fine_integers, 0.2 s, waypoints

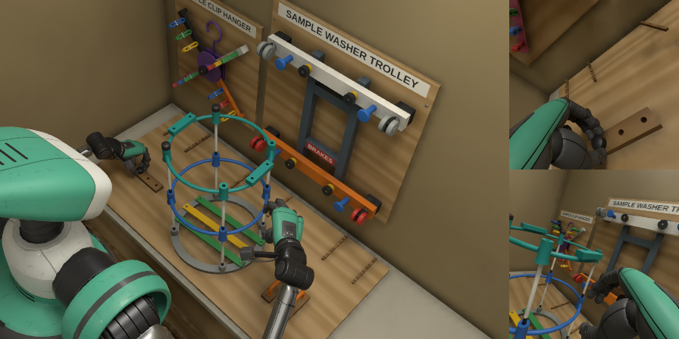R 447 -184 1136, 23 58 -78, 73 43 53, 36, tips 15 22 124, 24 72 125, 7 72 125, -10 40 66, -21 39 59. L 471 369 862, 7 1 -100, -99 -8 -7, 16, tips 15 -29 125, 24 -60 126, 7 -61 126, -10 -40 66, -21 -39 60. Base. Camera -187 -659 2204, 51 43 -75, 69 -73 6
44657,-18438,113640,-13005,-26044,-10142,3558,1523,2171,12410,2401,7224,12536,671,7233,12477,-994,4021,6571,-2098,3935,5915,47132,36900,86155,-22635,20973,-752,1649,1477,-2943,12484,2403,-6046,12568,675,-6138,12627,-1002,-3999,6585,-2117,-3885,5954,0,0,0

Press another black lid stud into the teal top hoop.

44677,-18427,113631,-13005,-26043,-10139,3545,1532,2179,12411,2407,7244,12473,673,7228,12480,-997,4021,6584,-2139,3933,5849,47130,36911,86093,-22638,20977,-747,0,1677,-4943,11784,2203,-5346,12268,576,-5238,12127,-1002,-3999,6285,-2017,-3885,5654,6,-4,0
